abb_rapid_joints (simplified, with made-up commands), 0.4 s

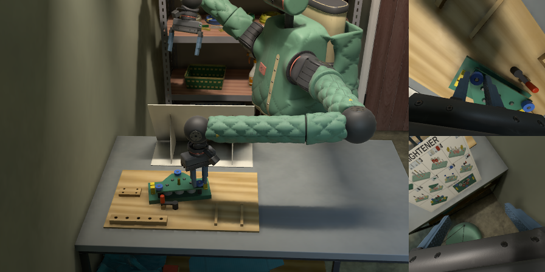R joints 139 41 -102 127 -67 67 -135, 550 -21 329, 33 27 -90, 64 -77 0, 110. L joints 117 68 -116 103 99 -87 122, 733 493 75, 0 0 -100, 100 -1 0, 29. Torso joints 445. Base. Camera 1322 1781 1140, -36 -77 -53, -90 44 -2
T_ROB_R: MoveAbsJ [138.7,40.9,-102.5,127.4,-67.4,66.7,-134.8], v10, fine, tool0;
T_ROB_R: g_MoveTo 110.0;
T_ROB_L: MoveAbsJ [116.9,67.9,-115.5,103.2,99.2,-87.2,122.4], v10, fine, tool0;
T_ROB_L: g_MoveTo 28.6;
Set_torso [445.2];
Set_base [0.0,0.0,0.0];

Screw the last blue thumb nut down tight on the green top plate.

T_ROB_L: MoveAbsJ [116.7,68.0,-115.4,103.1,99.3,-87.2,126.1], v10, fine, tool0;
T_ROB_L: g_MoveTo 21.6;
